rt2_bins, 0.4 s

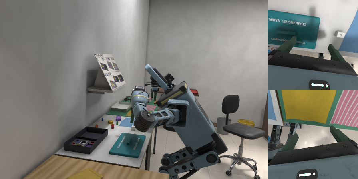R 343 -375 924, 0 1 -100, 38 -92 -1, 110. L 373 288 894, 10 3 -99, -4 -100 -3, 110. Base. Camera 43 1698 1352, 23 -96 -16, -97 -25 6

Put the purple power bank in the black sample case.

0 128 128 128 128 128 128 0 166 63 115 129 117 142 0 128 128 128
